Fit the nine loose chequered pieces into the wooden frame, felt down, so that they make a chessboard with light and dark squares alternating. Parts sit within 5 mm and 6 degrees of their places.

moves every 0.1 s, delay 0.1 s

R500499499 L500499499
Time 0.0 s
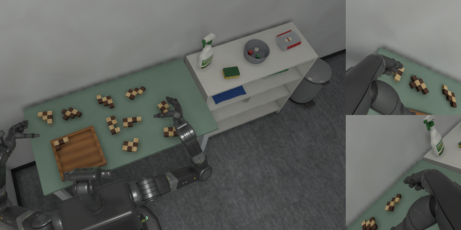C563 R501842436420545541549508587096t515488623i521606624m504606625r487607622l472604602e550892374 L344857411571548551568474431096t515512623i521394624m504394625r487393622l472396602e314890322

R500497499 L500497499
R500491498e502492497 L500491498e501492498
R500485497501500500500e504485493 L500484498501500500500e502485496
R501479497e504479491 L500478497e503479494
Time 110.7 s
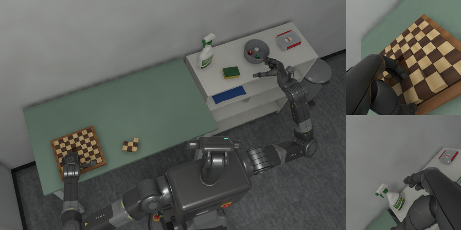C563 R612797465422544544553509584096t515488623i521606624m504606625r487607622l472604602e664840389 L392904383498600502539502408046t515486624i524425625m507426625r490457556l478458551e420830289

L500504501e499500502
L500503500
L500502500500499500500
L500503500
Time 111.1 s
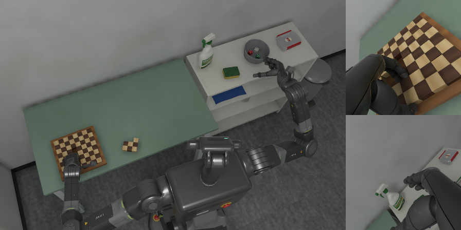C563 R612797466422544544553509584096t515488623i521606624m504606625r487607622l472604602e664840389 L392906383498600502539502408046t515487624i524425626m506426625r490457556l478458551e420830289

L500503501
L500499501
hold
hold
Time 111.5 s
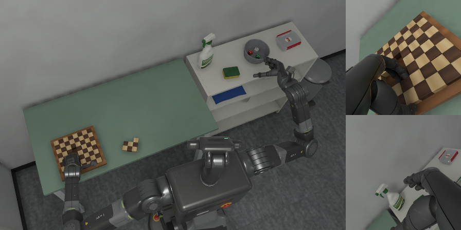C563 R612797465422544544553509584096t515488623i521606624m504606625r487607622l472604602e664840389 L392906383498600501540502408046t515487624i524426626m506426625r490457556l478458551e420831289

hold
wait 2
Lt501482498i499508499m499509498
Lt500491499i500504499m500504499
L500499500t500501500i500500499m501500500
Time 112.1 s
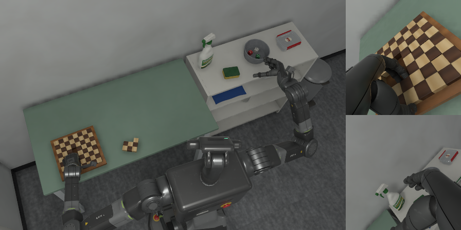C563 R612797465422544544553509584096t515488623i521606624m504606625r487607622l472604602e664840389 L392906383498600502540502408046t515487624i524426626m506426625r490457556l478458551e420831289

L500498500i500499500m500499500
Lt500501500i500498500m500498500
Lt500502500i500498501m500498500
L500499501t500503500i500497500m500497500
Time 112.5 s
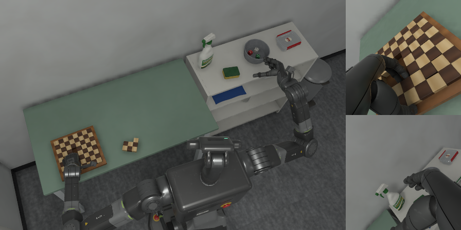C563 R612797466422544544553509584096t515488623i521606624m504606625r487607622l472604602e664840389 L392906383498600502540502408050t515489624i524424625m506424625r490457556l478458551e420831289

Lt500504500i500493500m500493500r500502503l500501501
Lt500501500r500502506l501502505
Lt500499500i499496500r500501505l500502504
Lt500498500r500500503l501502506
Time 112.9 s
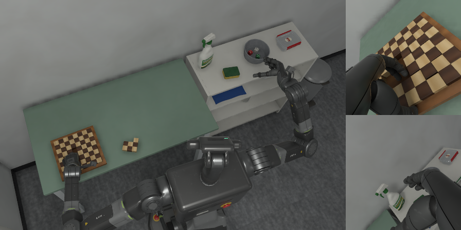C563 R612797466422544544553509584096t515488623i521606624m504606625r487607622l472604602e664840389 L392906383498600502540502408060t515492624i524417626m507417625r490459560l478460554e420831289

Lr500500502
L500500501r500500502l501501504
Lr500500502
Lr500500502
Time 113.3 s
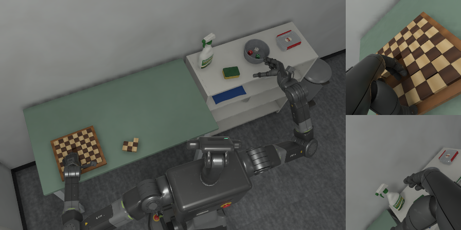C563 R612797465422544544553509584096t515488623i521606624m504606625r487607622l472604602e664840389 L392906383498600502540502408059t515490624i523417626m507417625r490459563l479461559e420831289

Lr500500502
hold
L500495501t500505500i500495500m500494500r500500502
L501488501
L505481503500501500500m500496500
L513478507500503500500
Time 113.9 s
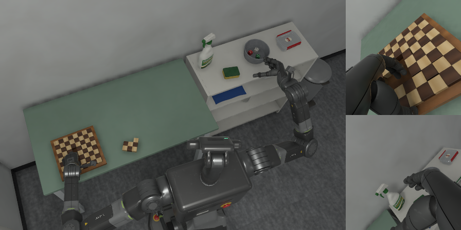C563 R612797466422544544553509584096t515488623i521606624m504606625r487607622l472604602e664840389 L392904383498600502540503409066t515493624i524413626m507412625r490459566l479461560e420829289

L523479512500506500500
L534481517500508500500
L544486522500510500500
L551493526500512500500
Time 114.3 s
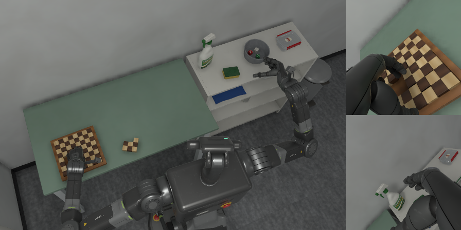C563 R612797465422544544553509584096t515488623i521606624m504606625r487607622l472604602e664840389 L402895387498600502533503406068t515495624i524412626m507411625r490459566l479461560e419827288

L555498528500514499500
L557500528500514499500
L557500528500514499500
L557500529500514499500
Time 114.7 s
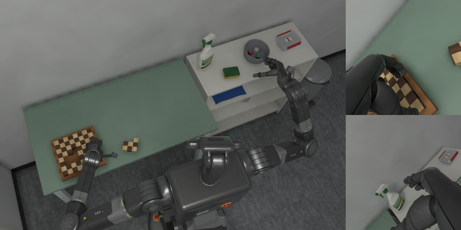C563 R612797466422544544553509584096t515488623i521606624m504606625r487607622l472604602e664839389 L425893398498600502515503401068t515495624i524412626m507411625r490459566l479461560e418832296

L553504527500513499500
L548512524500511499500
L539517520500509500500
L528516515501507500500
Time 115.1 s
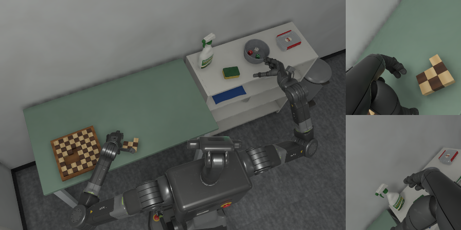C563 R612797466422544544553509584096t515488623i521606624m504606625r487607622l472604602e664839389 L448896408500600502496502400068t515495624i524412626m507411625r490459566l479461560e423849308

L517514509501504499500
L507511503500502499500
L501507500
hold
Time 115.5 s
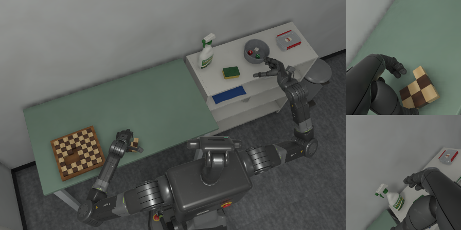C563 R612797466422544544553509584096t515488623i521606624m504606625r487607622l472604602e664840389 L457902412500600502489502401068t515495624i524412626m507411625r490459566l479461560e428856313

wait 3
L499500500
L498500500
hold
hold
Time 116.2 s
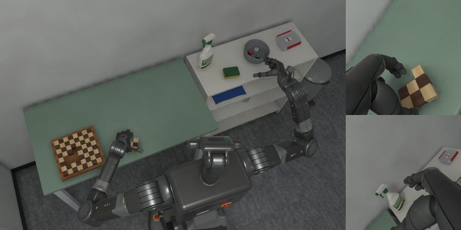C563 R612797466422544544553509584096t515488623i521606624m504606625r487607622l472604602e664840389 L457902412500600502489502401068t515495624i524412626m507411625r490459566l479461560e428856313

hold
L499504500t500494500i500504500m500505500
L499508500
L500511500t500494500i500504500m500505500
L500511500t500495500i500504500m500505500
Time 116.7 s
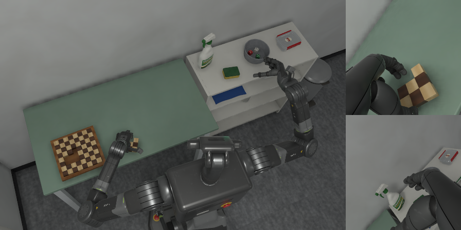C563 R612797466422544544553509584096t515488623i521606624m504606625r487607622l472604602e664840389 L456905412500600502489502401060t515490624i523415626m507416625r490459566l479461560e429857313

L500510500t500496500i500504500m500505500
L499507500t500496500i500505500m500505500
L499505501t500501500i500505500m500505500
L499503501i500505500m500505500
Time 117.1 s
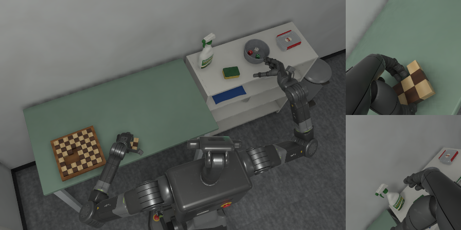C563 R612797466422544544553509584096t515488623i521606624m504606625r487607622l472604602e664840389 L457908412500600502489502401051t515486624i523419626m506421625r490459566l479461560e429858312

Li500505500m499500500
Li500506500m500499500
Lt500498500i500501500m500501500
Lt500491499i500503499m500505499r500500499l500499499
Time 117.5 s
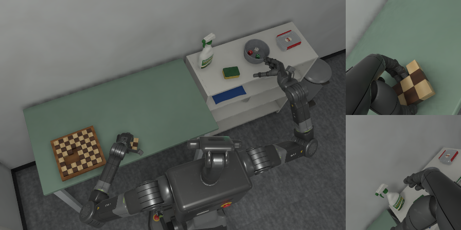C563 R612797466422544544553509584096t515488623i521606624m504606625r487607622l472604602e664840389 L457909412500600502489502401050t515489624i524425626m506423626r490459566l479461560e430859313

Lt501484498i499505498m500508498r500500497l500500498
Lt501481498i499508499m500509498l501500497
Li499509499r500500497l501500497
Lt501482498i499510499m500509498r499500497
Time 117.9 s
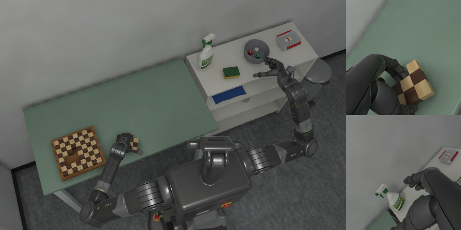C563 R612797466422544544553509584096t515488623i521606624m504606625r487607622l472604602e664840389 L457909412500600502489502401047t515486624i523425625m506425625r491459564l479461558e430859313

L499499500l500500497
L499494500r500500497
L498488500500499500500
L492482498501498500500r500499497l500499498
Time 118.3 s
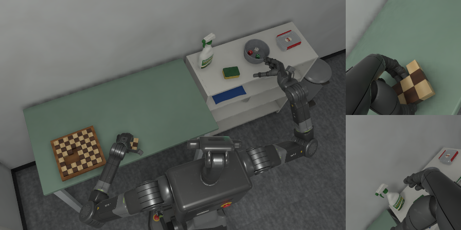C563 R612797466422544544553509584096t515488623i521606624m504606625r487607622l472604602e664840389 L456908412500600502489502401046t515486624i523425626m507425625r490460561l479461554e429858312

L483479495500496500500
L471473491500494500500
L461469488500492500500r500499498l500499499
L452479486500491500500
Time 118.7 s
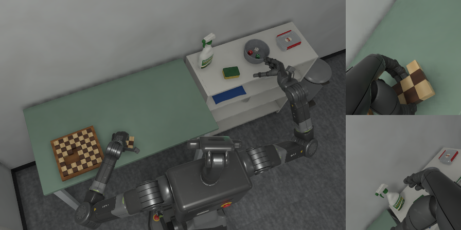C563 R612797466422544544553509584096t515488623i521606624m504606625r487607622l472604602e664840389 L450899410500600503495503400046t515486624i523425626m507425625r490459558l479460552e425852310

L447492484500489499500
L443499483500488499500r500499499l500499499
L443500483500488500500
L443500484499489501500
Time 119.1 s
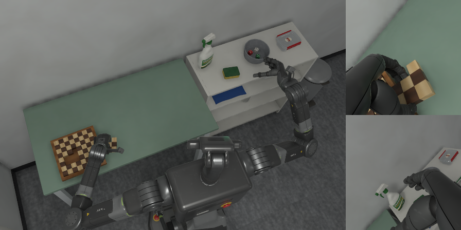C563 R612797466422544544553509584096t515488623i521606624m504606625r487607622l472604602e664840389 L428894404500600503510503401046t515486624i523425626m507425625r490458557l478459551e419838301

L442499484499489501500e495478490
L443499484500488500500
L445501484500488500500
L449504485500489500500
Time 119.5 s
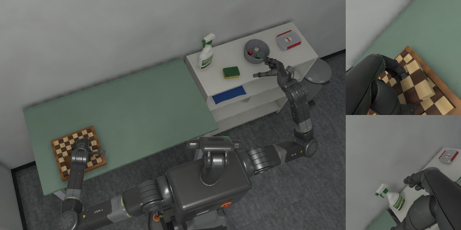C563 R612797466422544544553509584096t515488623i521606624m504606625r487607622l472604602e664840389 L401894397500600503529503404046t515486624i523425626m507425625r490457556l478458551e416827297

L456508487500491500500
L467511490500493501500
L477512493500495501500
L488509497
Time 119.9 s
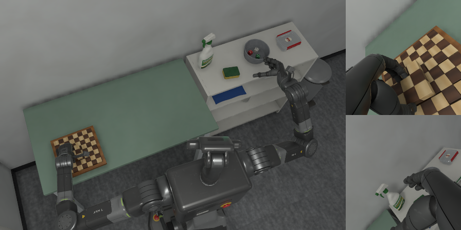C563 R612797466422544544553509584096t515488623i521606624m504606625r487607622l472604602e664840389 L385897392499600503539503408046t515486624i523425626m507425625r490457556l478458551e416828297

L497506500
hold
hold
L500499501
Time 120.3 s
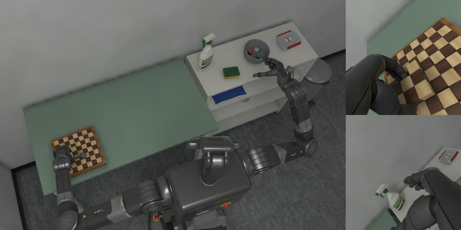C563 R612797466422544544553509584096t515488623i521606624m504606625r487607622l472604602e664840389 L382900391499600503541503409046t515486624i523425626m507425625r490457556l478458551e417830298

hold
L500500501
L499501502500500499500
L499502503499500498500
L499503503500500498500
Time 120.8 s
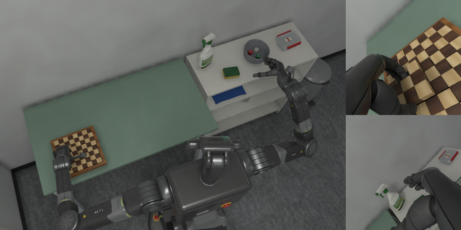C563 R612797466422544544553509584096t515488623i521606624m504606625r487607622l472604602e664840389 L381901392500600503541503409046t515486624i523425626m507425625r490457556l478458551e417831298

L500504502500500499500
L500505500
L500504500
L500503500
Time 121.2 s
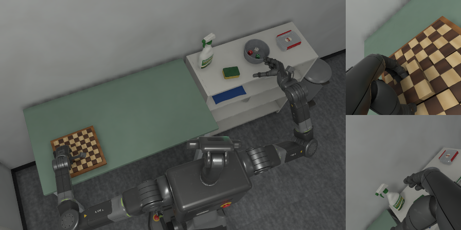C563 R612797466422544544553509584096t515488623i521606624m504606625r487607622l472604602e664840389 L381903392501600502541502409046t515486624i523425626m507425625r490457556l478458551e417833299

L500502500
L500503501
L501504501500501500500
L501503501
